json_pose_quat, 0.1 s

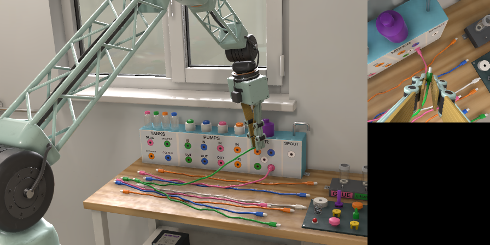R 1014 -206 176, 13 -11 -99, -62 -79 1, 13. Camera -576 -621 761, 88 38 -29, 38 -92 -6
{"arm": {"position": [1.014, -0.206, 0.176], "rotation": [0.031, 0.941, -0.326, 0.079], "gripper": 0.013}}

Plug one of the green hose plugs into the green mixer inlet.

{"arm": {"position": [1.024, -0.199, 0.166], "rotation": [0.020, 0.964, -0.252, 0.081], "gripper": 0.000}}
